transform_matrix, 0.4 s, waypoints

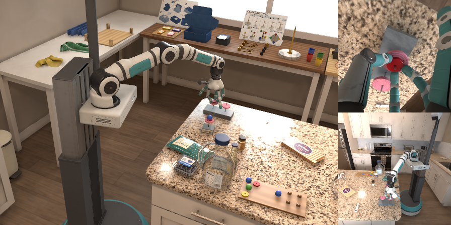R 582 517 95, 3 -1 -100, 72 69 1, 28, tips 0 -21 146, 100 -33 139, 13 19 146, -13 18 146, -101 -33 138. Base. Camera 621 -1479 1204, -13 84 -52, 98 18 4
matrix: -0.691 0.722 0.033 0.582 0.722 0.692 -0.013 0.517 -0.032 0.015 -0.999 0.095; gripper: 0.028; thumb: 0.000 -0.021 0.146; index: 0.100 -0.033 0.139; middle: 0.013 0.019 0.146; ring: -0.013 0.018 0.146; little: -0.101 -0.033 0.138
base: 0.000 0.000 0.000

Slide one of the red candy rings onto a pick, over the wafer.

gripper: 0.030; thumb: 0.000 -0.022 0.146; index: 0.101 -0.033 0.139; middle: 0.014 0.020 0.146; ring: -0.015 0.019 0.146; little: -0.101 -0.033 0.139
